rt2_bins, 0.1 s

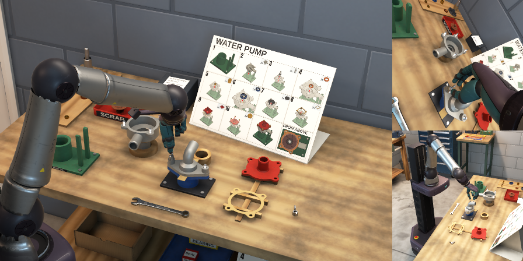R 550 -45 120, 2 -10 -100, 68 73 -6, 15, tips 16 32 124, 24 62 126, 6 61 125, -10 40 66, -21 39 60. Base. Camera -594 -1039 1187, 65 51 -56, 63 -78 2

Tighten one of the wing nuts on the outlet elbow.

0 128 127 127 122 133 171 217 128 128 128 128 128 128 128 128 128 128 128 128 128 128 128 128 128 128
